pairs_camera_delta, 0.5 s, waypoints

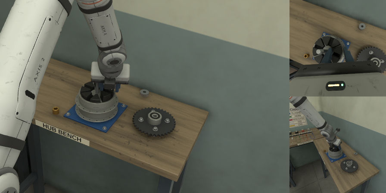R -113 -29 1137, -12 42 90, 99 6 10, 38. Camera 1581, 11 -80 -59

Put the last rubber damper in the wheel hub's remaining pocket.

position x=+1 y=-8 z=-6 rotation rx=-0.3 ry=-0.3 rz=-0.3 grip=-2
